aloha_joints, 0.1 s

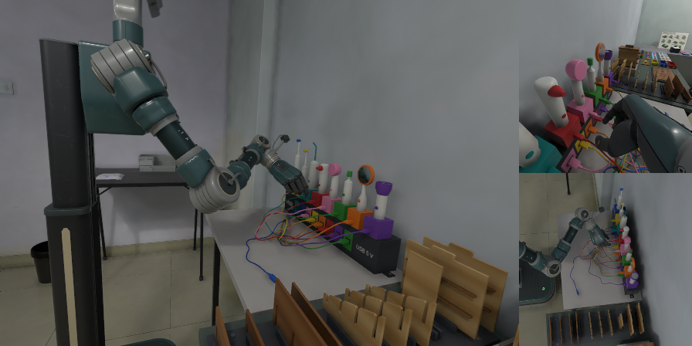R joints 35 12 -48 97 -21 -111 127, 594 -91 150, 58 -1 -82, 9 -99 7, 13, tips 15 27 125, 15 67 125, 6 43 73, -10 41 65, -22 39 59. Torso joints 769. Base. Camera 153 -820 355, 35 92 -17, 94 -34 6
[0.605, 0.215, -0.841, 1.685, -0.373, -1.940, 2.216, 0.13, 0.015, 0.027, 0.125, 0.015, 0.067, 0.125, 0.006, 0.043, 0.073, -0.010, 0.041, 0.065, -0.022, 0.039, 0.059, 0.769, 0.000, 0.000, 0.000]

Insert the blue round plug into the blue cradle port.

[0.600, 0.312, -0.909, 1.799, -0.358, -1.980, 2.103, 0.13, 0.015, 0.027, 0.124, 0.015, 0.067, 0.125, 0.006, 0.043, 0.074, -0.010, 0.041, 0.065, -0.021, 0.039, 0.059, 0.770, 0.000, 0.000, 0.000]
